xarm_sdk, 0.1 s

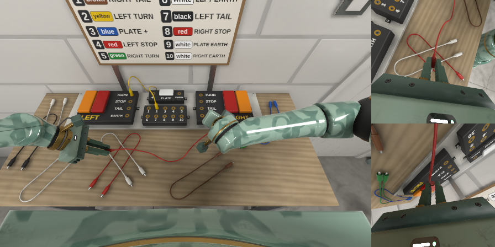R 442 -116 107, 69 -9 -72, 42 86 30, 11. L 336 272 81, 10 -57 -81, -99 -17 0, 11. Base. Head 0 57. Camera 107 0 604, 54 0 -84, 0 -100 0
right.set_servo_cartesian([441.6, -116.4, 107.2, 157.5, 38.7, 139.3])
right.set_gripper_position(85)
left.set_servo_cartesian([335.6, 272.0, 80.9, -179.9, -35.7, -80.3])
left.set_gripper_position(85)
base.move(0.0, 0.0, 0.0)
head.move(0.1, 57.3)

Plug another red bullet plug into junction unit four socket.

right.set_servo_cartesian([448.6, -106.4, 116.4, 155.3, 32.0, 132.0])
right.set_gripper_position(0)
left.set_servo_cartesian([335.7, 271.9, 81.0, -179.8, -35.7, -80.3])
left.set_gripper_position(0)
base.move(0.0, -0.1, 0.0)
